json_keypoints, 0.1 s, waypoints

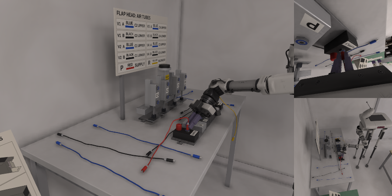R 635 373 919, 34 61 -72, -87 49 0, 11. Base. Camera 342 1201 1300, 51 -81 -28, -85 -53 1
{"arm": {"points": [593.7, 299.8, 1004.9, 648.1, 365.5, 919.0, 621.4, 380.3, 918.9]}, "base": [0.0, 0.0, 0.000]}

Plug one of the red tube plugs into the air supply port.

{"arm": {"points": [594.8, 300.9, 996.3, 643.8, 368.1, 909.3, 625.9, 378.0, 909.2]}, "base": [0.0, 0.2, 0.000]}
